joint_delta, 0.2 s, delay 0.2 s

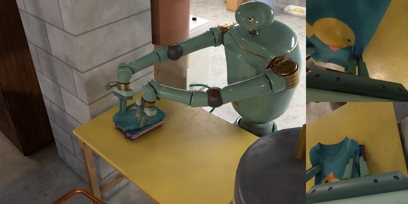R joints 95 6 -85 17 -109 82 -34, 740 -169 88, 19 22 -96, 35 -93 -15, 15. L joints 84 -10 -61 38 73 -93 -93, 685 -27 85, 28 -7 -96, -27 95 -15, 7. Torso joints 218. Base. Camera 1030 1181 1098, -26 -77 -58, -94 35 -3

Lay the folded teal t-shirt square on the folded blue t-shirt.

R494566505619493465563515 L482535484585482472550523 B500500500
